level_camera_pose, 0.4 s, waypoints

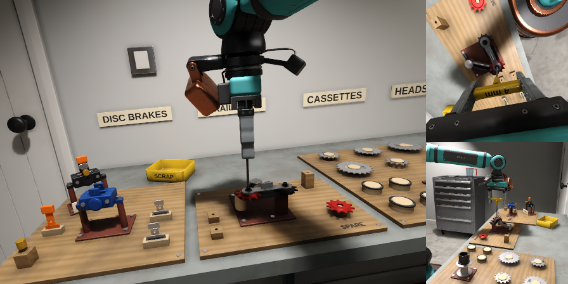R 53 119 405, 0 100 1, -9 1 -100, 75. Camera 1108, -2 26 96, 100 8 0
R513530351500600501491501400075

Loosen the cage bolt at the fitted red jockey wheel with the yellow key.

R513530351499600500538501407065
